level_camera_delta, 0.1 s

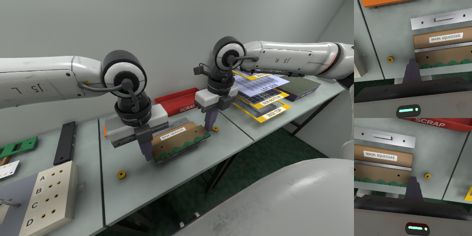R 120 340 303, 1 100 1, 88 -1 48, 0. L -90 340 187, -1 100 -1, 87 2 48, 0. Base. Camera 402, 0 69 72, 100 0 0

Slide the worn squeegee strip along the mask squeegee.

R485498520499500501501 L491498524501500499500
